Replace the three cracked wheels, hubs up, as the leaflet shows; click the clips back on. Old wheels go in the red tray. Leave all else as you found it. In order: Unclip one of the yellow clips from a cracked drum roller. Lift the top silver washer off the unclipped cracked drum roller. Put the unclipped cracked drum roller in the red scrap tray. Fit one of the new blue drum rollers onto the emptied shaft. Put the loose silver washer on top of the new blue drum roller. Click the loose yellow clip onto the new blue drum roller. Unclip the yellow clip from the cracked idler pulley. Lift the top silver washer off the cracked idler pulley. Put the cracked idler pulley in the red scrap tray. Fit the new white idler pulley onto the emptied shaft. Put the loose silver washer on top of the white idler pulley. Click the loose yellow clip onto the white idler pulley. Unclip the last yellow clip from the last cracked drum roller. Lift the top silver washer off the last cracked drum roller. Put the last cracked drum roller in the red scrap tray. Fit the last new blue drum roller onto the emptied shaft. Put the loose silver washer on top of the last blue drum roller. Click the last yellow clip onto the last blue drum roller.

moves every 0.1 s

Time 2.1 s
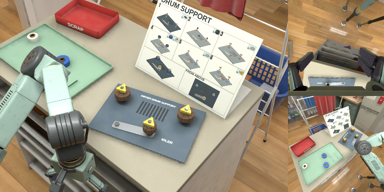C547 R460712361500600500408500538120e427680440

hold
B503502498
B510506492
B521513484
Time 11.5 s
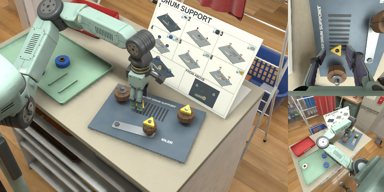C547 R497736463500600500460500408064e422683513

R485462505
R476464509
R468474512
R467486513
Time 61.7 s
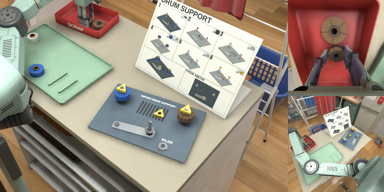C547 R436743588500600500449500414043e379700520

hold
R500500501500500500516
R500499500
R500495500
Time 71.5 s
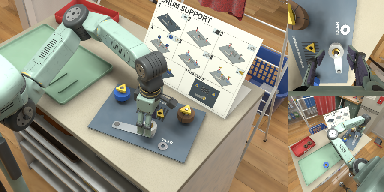C547 R505731431499600499459499409071e447683499

R502472498
R508476490
R515484481
R521495475
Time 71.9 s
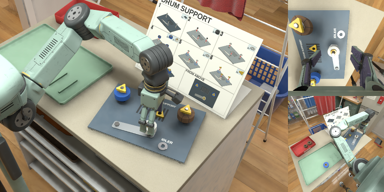C547 R509722426499600499459499409086e450679494

R522506474
R518523479
R512536486
R506536493
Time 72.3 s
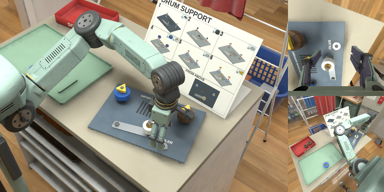C547 R516732418499600500459499409086e458681487

R502528497500500499500
R500514499
hold
hold
hold
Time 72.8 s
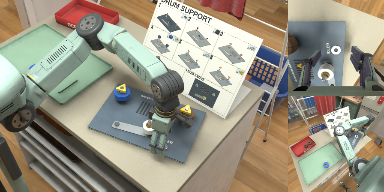C547 R516737418500600500459500409086e460684488

hold
R500507500500500500460
R500513500500500500460
R500513500500500500460
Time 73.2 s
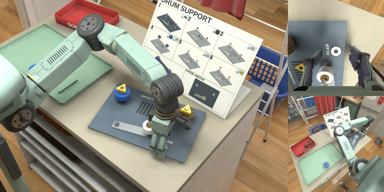C547 R516741418500600500459500409075e460685488

R500507500500500500460
R499503500500500500460
R500501500500500500460
R500500500500500500460
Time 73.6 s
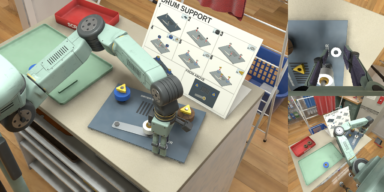C547 R516742418500600500459500409041e460686489

R500500500500500500460
R500501501500500500464
hold
hold
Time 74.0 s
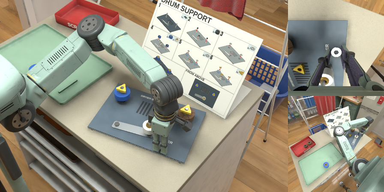C547 R516742418500600500459500409029e460686489

R500496500
R500491500
R500481500
R499471501
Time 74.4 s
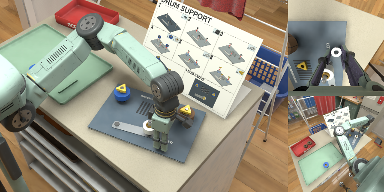C547 R516736418500600500459500409029e459684488

R497461503e495487497
R495458507
R491465512
R487477516
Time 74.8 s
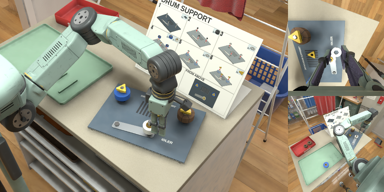C547 R513721422500600500459500409029e456679488

R483493521
R481504524
R484510520
R490511513
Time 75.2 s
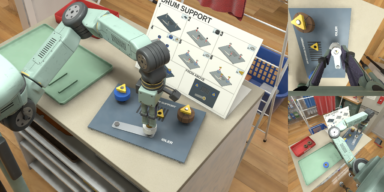C547 R506722430500600500459500409029e448679496

R495508506
hold
R500500500
hold
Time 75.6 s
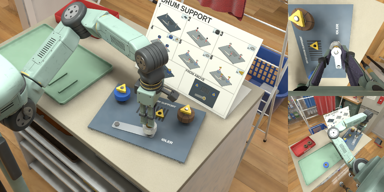C547 R505724431500600500459500409029e447680498

hold
hold
R500502501
R500505501
R500508501
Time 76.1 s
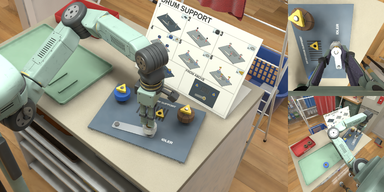C547 R506725431500600500459500409029e447680498

R500510500
R500510500
R500509500
R500506500
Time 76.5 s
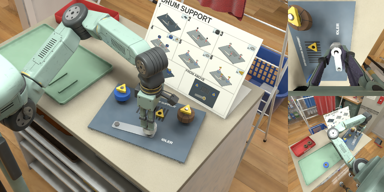C547 R506729431500600500459500409029e447682499

hold
hold
R501499500500500500540
R501498500500500500540
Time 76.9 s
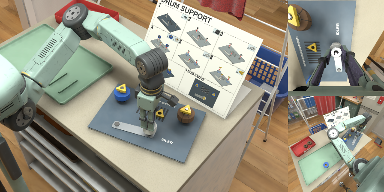C547 R506729431500600500459500409031e447682499

R500496500500500500540
R499494500500500500540
R500490500500500500540
R501488501500500500538
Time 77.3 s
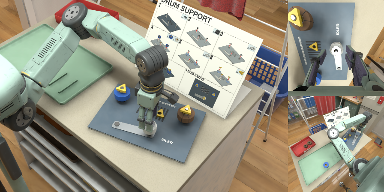C547 R506726431500600500459500409062e447681498

R504488508
R508490518
R513494531
R517499538
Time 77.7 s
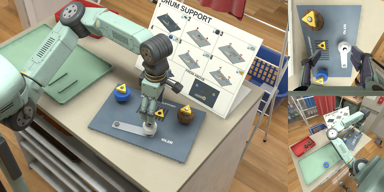C547 R510722440500600500459500409087e445681499

R516505538
R513511530
R508522520
R506530513
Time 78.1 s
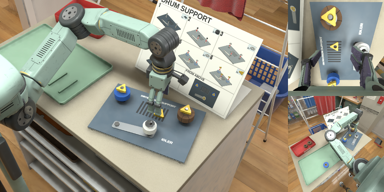C547 R514729452500600500459499409087e443685503

R503529506
R501520502
R500510500
R500504500
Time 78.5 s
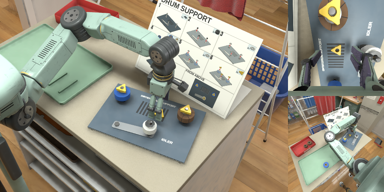C547 R515736453500600500459500409087e443689505

hold
hold
R500508500500500500460
R499515500500500500460
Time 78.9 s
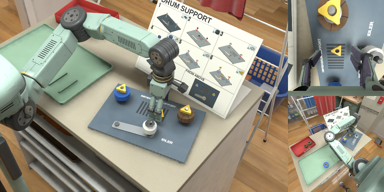C547 R515738453500600500459500409085e443690505

R499515500500500500460
R500508500500500500460
R500503500500500500460
R500501500500500500460
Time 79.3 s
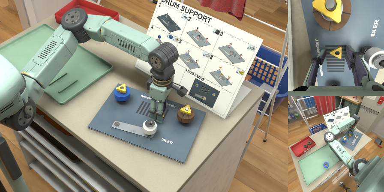C547 R515741453500600500459500409053e443691506

R500500500500500500460
R500500500500500500460
R500500500500500500461
hold
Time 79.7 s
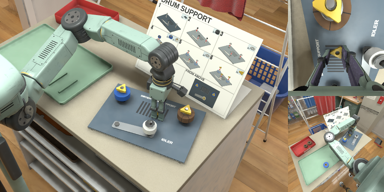C547 R515742453500600500459500409033e443691506

hold
R500496500
R500491500
R500483498
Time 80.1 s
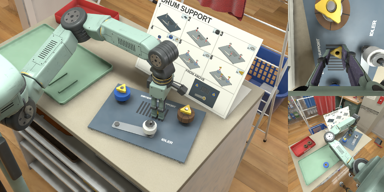C547 R515739453500600500459500409032e443691506

R499475496
R495466489
R491464481
R487470470e506485488
